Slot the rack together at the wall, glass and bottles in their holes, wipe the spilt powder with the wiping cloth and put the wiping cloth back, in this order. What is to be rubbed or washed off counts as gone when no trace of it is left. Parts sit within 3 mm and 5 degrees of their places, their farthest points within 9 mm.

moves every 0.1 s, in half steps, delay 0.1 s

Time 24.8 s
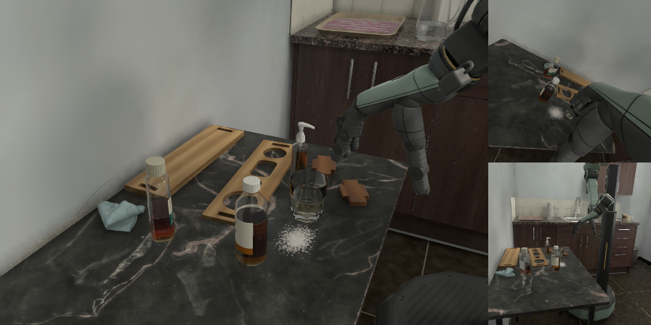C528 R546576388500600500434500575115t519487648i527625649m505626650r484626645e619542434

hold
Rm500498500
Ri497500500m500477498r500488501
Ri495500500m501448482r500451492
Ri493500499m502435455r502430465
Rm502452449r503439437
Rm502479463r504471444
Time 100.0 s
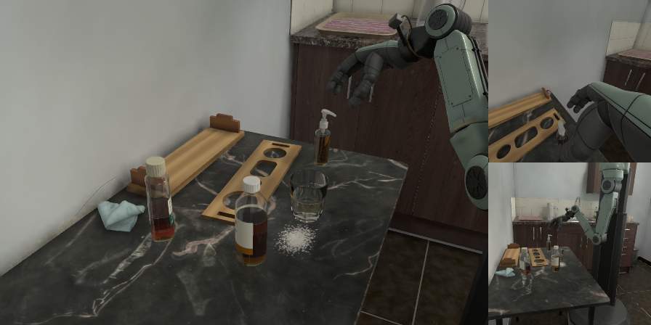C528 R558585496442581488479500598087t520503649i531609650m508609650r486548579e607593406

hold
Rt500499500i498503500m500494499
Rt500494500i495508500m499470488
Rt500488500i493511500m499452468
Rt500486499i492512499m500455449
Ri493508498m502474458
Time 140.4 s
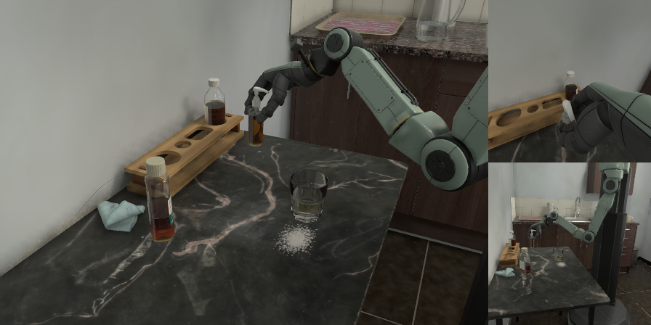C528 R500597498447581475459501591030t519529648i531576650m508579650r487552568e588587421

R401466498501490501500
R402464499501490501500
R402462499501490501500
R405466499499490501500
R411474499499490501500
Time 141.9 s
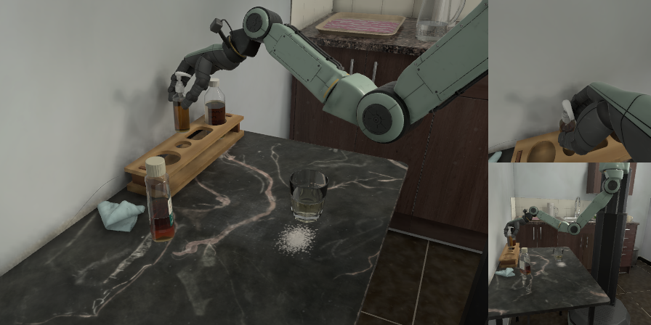C528 R460589497451581467445501584030t520529648i531576650m508579650r487552568e565573435

R497528503
R500528500
R500528500
R500528500
R501528499
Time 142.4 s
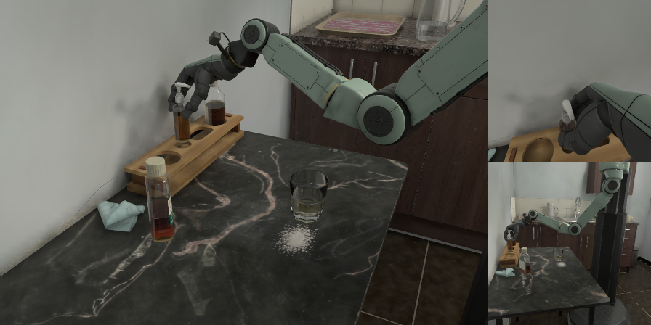C528 R459597498452582468445500584030t520529648i531576650m508579650r487552568e566574434

R501528499
R500532500
R500538500
R501534499
R503528500
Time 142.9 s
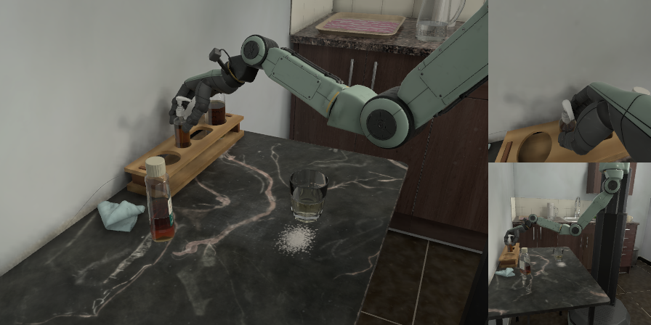C528 R459607498452582468445500584030t520529648i531576650m508579650r487552568e567575433

R501520501
R500512500
R500504500
hold
hold
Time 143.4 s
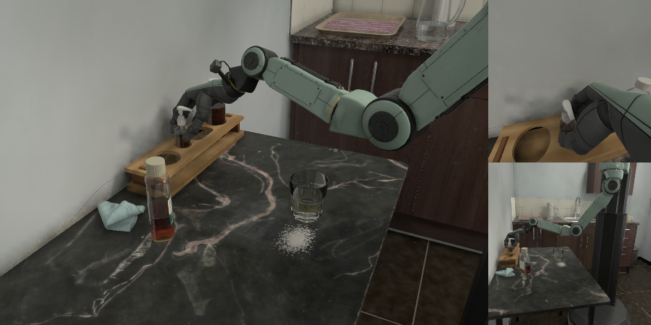C528 R459610498452582468445500584029t520529648i531576650m508579650r487552568e567576432

Rt501512498i498493498m500495498
Rt500504499i499498499m500498499
Rt500499500i500501500m500501500
hold
Ri501501500m500501500
Rt500499500i500501500m500501500
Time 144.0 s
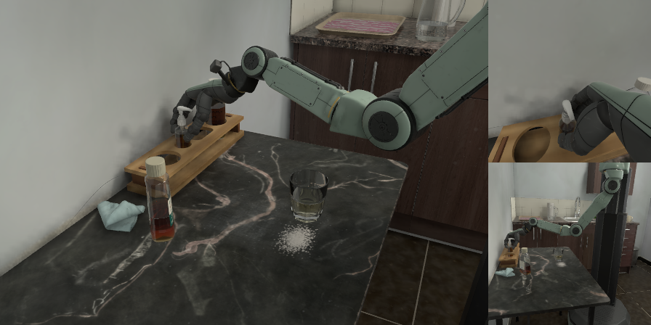C528 R459610498452582468445500584033t520527648i531578651m508580650r487552568e567576432

Rt500497500i500503500m500503500
Rt500493500i500508500m500508500r500499503
Rt500491500i500513500m500510500r500499506
Rt500490500i499514499m500511499r500499506
Rt500490500i499512499m500510499r500499507
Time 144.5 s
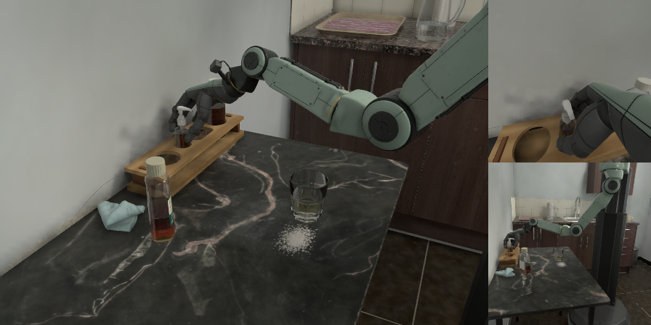C528 R459610498452582468445500584054t520518648i531591650m508591650r487550573e567576432

Rt500494500m500507500r500499505
Rt500498500i500503500r500498505
Rt500501500
Rt500502500
hold
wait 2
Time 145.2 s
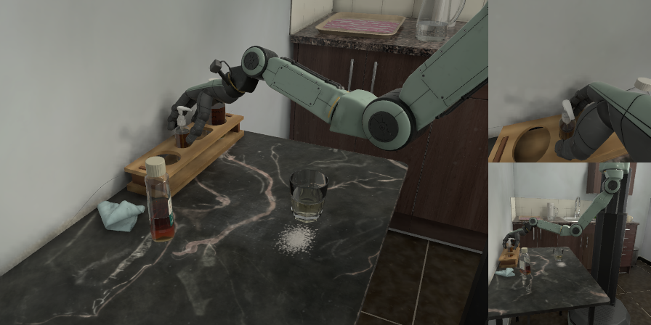C528 R459610498452582468445500584064t520514648i531598650m508598650r487548579e567576432

R500496500
R500478500
R500458500
R500444500
R500440500
R500438500
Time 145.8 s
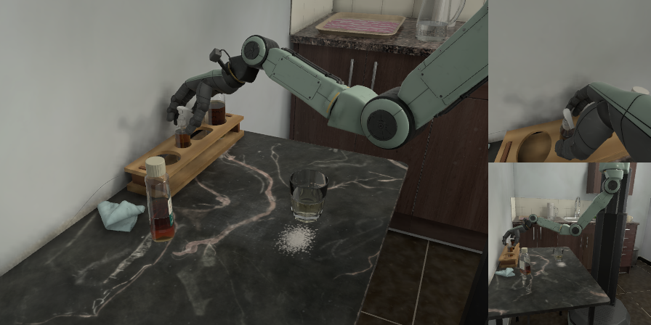C528 R459600498452582468445500584064t520514648i531598650m508598650r487548579e566575434

R500440500
R501438499501498499500
R504438490503496497500
R507450458509488495500
R506464425514480489500
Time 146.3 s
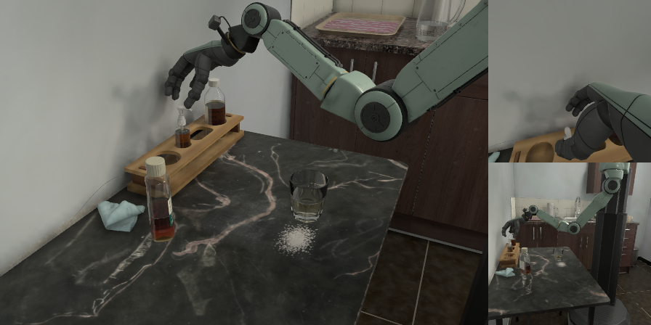C528 R460584496453583469444499583064t520514648i531598650m508598650r487548579e564573435

R501482402519476485500
R494498392517474483500
R490508391517472481500
R488510389517472481500
R486508389517472481500
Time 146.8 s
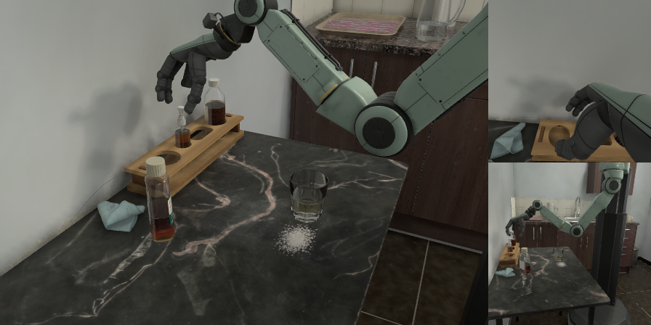C528 R460582469473593476426496567064t520514648i531598650m508598650r487548579e561576423

R486508389519474482500
R486508389519474482500
R487506391519474482500
R486502395519474485500
R485502403519476488500
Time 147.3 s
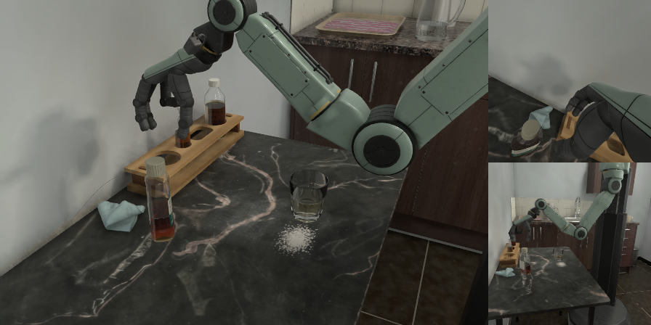C528 R457584440494599490411499546064t520514648i531598650m508598650r487548579e555577410

R489510430514482492500
R495516460509488495500
R499512484503494497500
hold
hold
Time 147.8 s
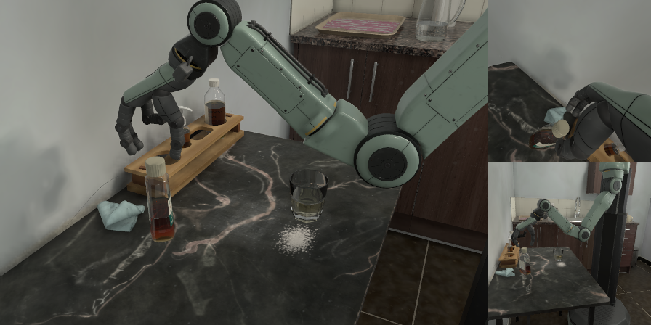C528 R455586427500600500406500535064t520514648i531598650m508598650r487548579e554577404

R499520501t500502500i500498500m500498500
R497540500t500505500i500495500m500495500
R500540500
R500530500t500505500i500495500m500495500
R500516500t500504500i500495500m500495500
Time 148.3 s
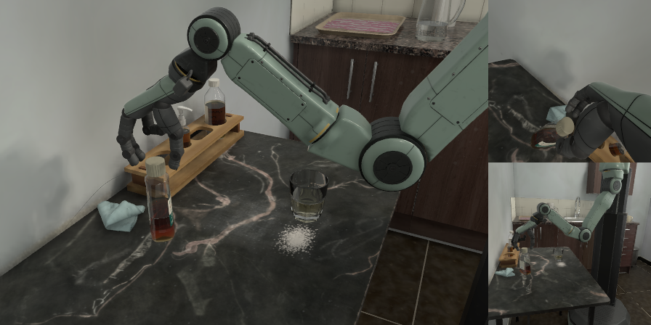C528 R455594427500600499406501535055t520519648i531593650m508593650r487548579e557579404

Rt500504500i500495500m500495500
Rt500503500i500495500m500495500
Rt500504500i500495500m500495500
Ri500495500m500495500
Rt500504500i500495500m500495500
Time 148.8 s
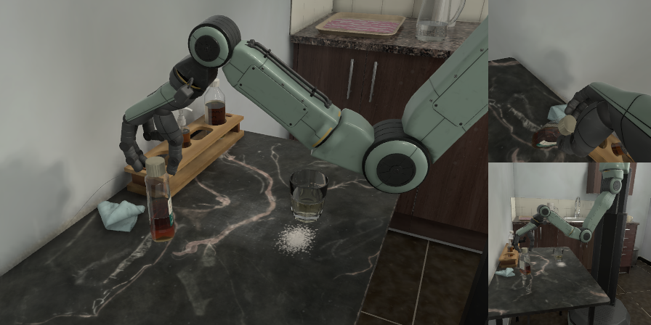C528 R455595427500600499406500535043t520524649i531586650m508585650r487548579e558580404

Rt500504500i500495500m500495500
Rt500504500i500495500m500495500
Rt499504500i500495500m500495500
Rt499504500i500495500m500495500
Rt500504500i500495500m501500500
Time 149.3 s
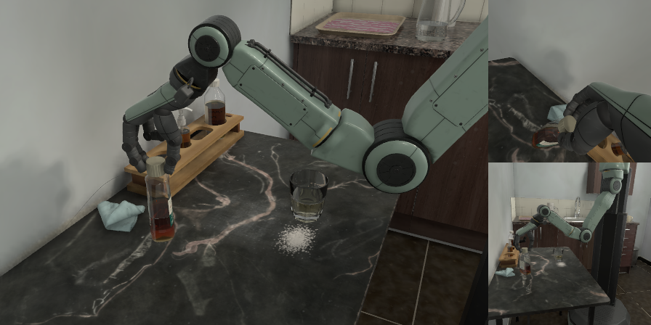C528 R455595427500600499406500535030t520529649i531578650m508578650r487548579e558580404

Rt500505499i500498499m500498499
Rt501515497i499495498m500493497r500501497
Rt502522494i498491497m499489496r500500496
R500498500t502517496i499492498m500491497
R500492500t501517496i499490498m500490497r500500497
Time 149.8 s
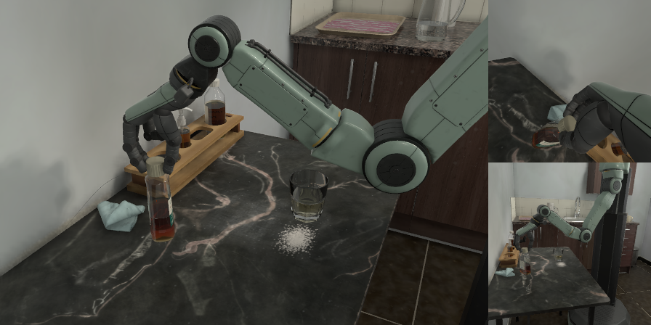C528 R455595427500600499406500535027t520532648i531577650m508578650r487549576e558580404

R501474501r500500497
R503454509t501518495i498490497m499489496r500500497
R512440533500506500500t501521494i498489496m499488495r500501497
R521440560500512500500t502524493i498488496r500501497
R533450579500514500500t502525492m500487494r500501497
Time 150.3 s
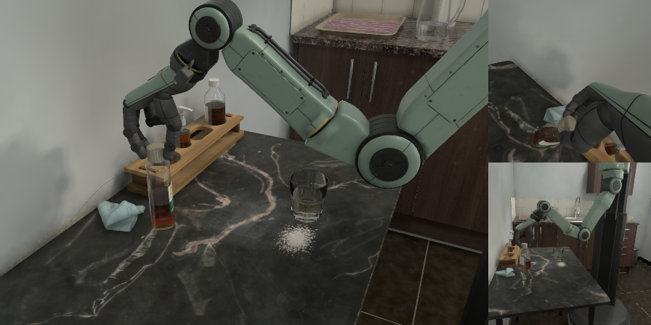C528 R457585432500600499407500538026t520531649i531576650m508577650r487549572e554577407

R545464587500516500500r500501497
R550476590500518500500m500488495
R552480589501518499500
R553486590501518499500r500502499
R553488590501518499500
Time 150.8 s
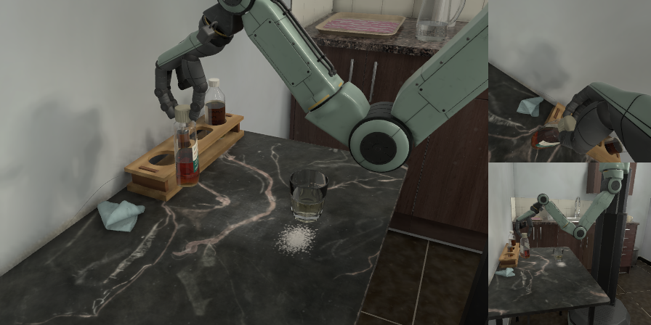C528 R471576459499600499416500554026t520531648i531576650m508577650r487551568e557576418

R550490590501518499500
R547492593500518500500
R540494597500518500500
R532496600501520499500
R516496601501522499500
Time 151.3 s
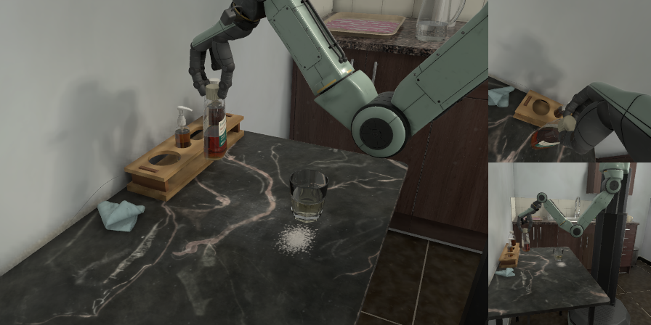C528 R483575485500600499426501568026t520531648i531576650m508577650r487552568e560574429

R498496602501522499500
R472496596501520499500
R451496585501518501500
R436496569501516501500
R432498551503516500500
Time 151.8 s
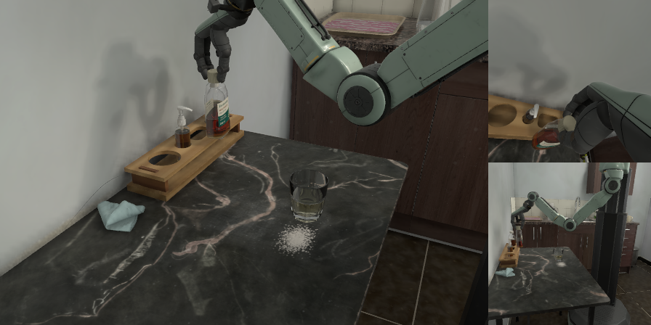C528 R477575508500600498439502579026t520531648i531576650m508577650r487552568e552561441

R450506529504512502500
R473512509504506502500
R489510500
hold
hold
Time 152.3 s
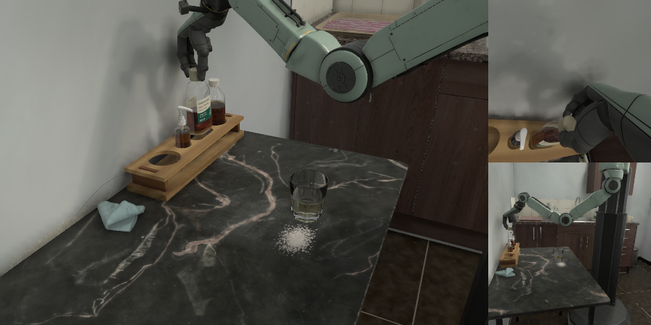C528 R468577514501600499445501583026t520531648i531576650m508577650r487552568e548556442

hold
hold
hold
hold
R500496500
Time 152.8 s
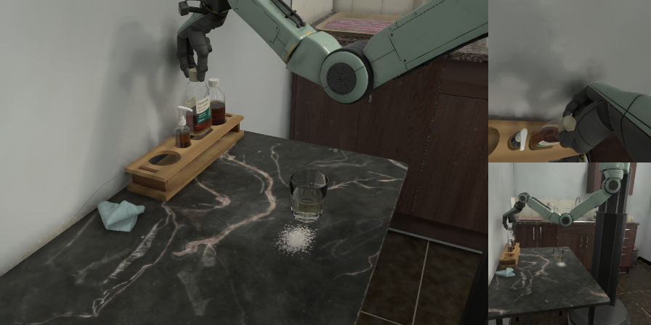C528 R468577514500600500445500583026t520531648i531576650m508577650r487552568e548556442

hold
hold
hold
R500506500
R499516501500498500500
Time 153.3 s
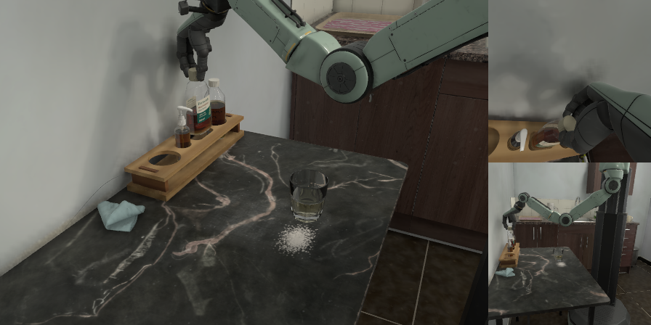C528 R467577514500600500445500583026t520531648i531576650m508577650r487552568e548556442

R500522500
R500526500500498500500
R501532499
R501536499
R501534499
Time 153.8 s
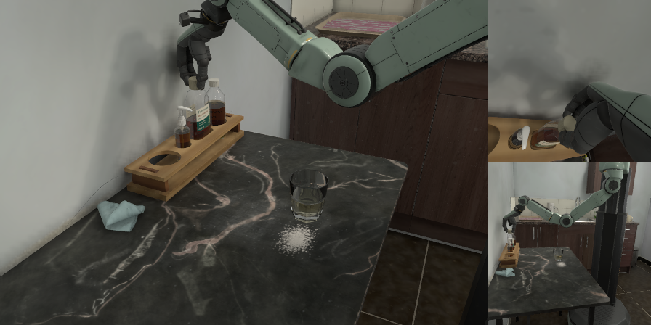C528 R467585514501600500443501582026t520531648i531576650m508577650r487552568e550559441

R500526500
R500514500
hold
hold
hold
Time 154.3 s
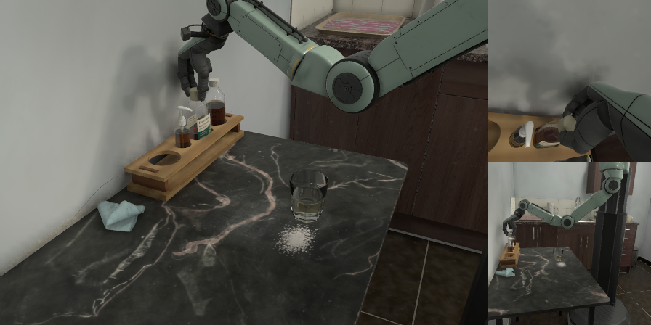C528 R467590514501600500443501582026t520531648i531576650m508577650r487552568e550560440

R501500499
R500502500
R500502500
R500502500
hold
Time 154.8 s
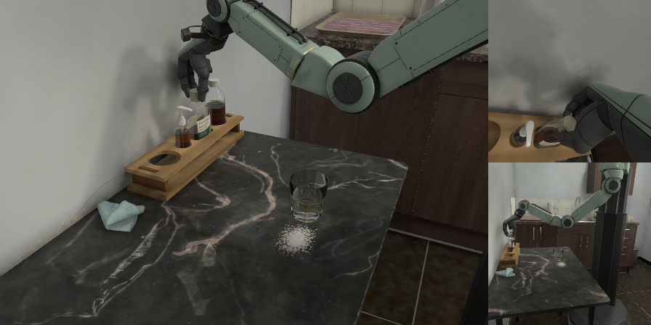C528 R467590514501600500443501582026t520531648i531576650m508577650r487552568e551560440

hold
hold
R500500500t500513497i499494498m499493497
Rt501500500i500499500m500499500
Rt500499500i500501500m500501500
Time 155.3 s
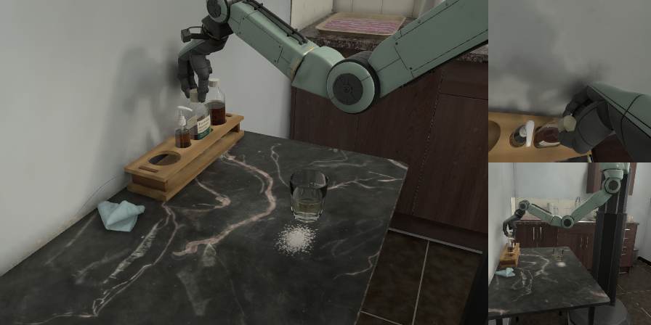C528 R467591514500600500443500582027t520531648i531576650m508577650r487552568e550560440

Ri500501500
Rt500501500i500501500m500501500
Rt500500499i500501500m500501500
Rt500496500i500506500m500506500r500500501
Rt499492500i499512500m500512500r500498505
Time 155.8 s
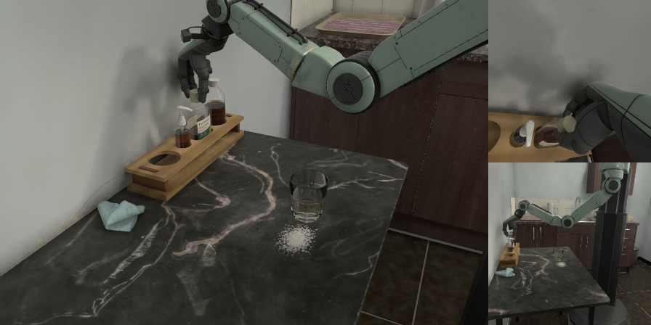C528 R467591514500600500443501582031t520528648i531578650m508579650r487552568e550560440

Rt499489500i500513500m500513500r500499506
Rt499489500i500512500m500512500r500499506
Rt500490500i500510500m500510500r500499506
Rt500490500i500510500m500510500r500498505
Rt500489500i500511500m500511500r500498504
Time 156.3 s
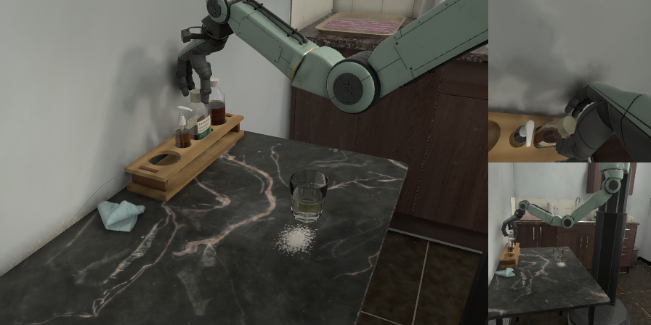C528 R467591514500600500443501582067t519512648i531598650m508598650r487550577e551560440

Rt500489500i500511500m500511500
Rt500489500i500511500m500511500
Rt500494500r500500501
Rt500498500
hold
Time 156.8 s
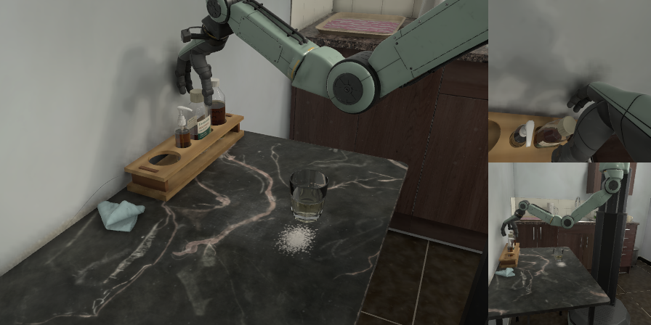C528 R467591514500600500443501582094t519500648i531612650m508612650r487548580e551560440

hold
hold
R500488500
R500468500
R509452492500496500500
R523450478500492500500
